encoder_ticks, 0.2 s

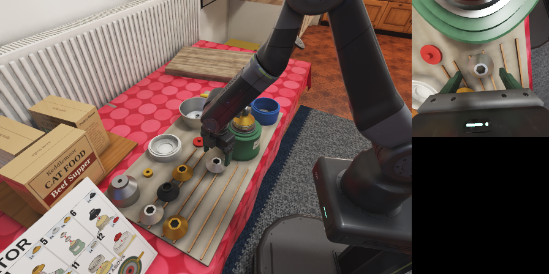R joints 6 49 97 0 34 119, 506 -114 74, 0 0 -100, -83 56 0, 88. Torso joints 478. Base. Camera 458 432 687, 11 -71 -69, -99 -15 0
2117,2606,3148,2044,2436,3396,88,478,0,0,2048

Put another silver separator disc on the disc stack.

2116,2624,3148,2044,2418,3398,88,478,0,0,2048
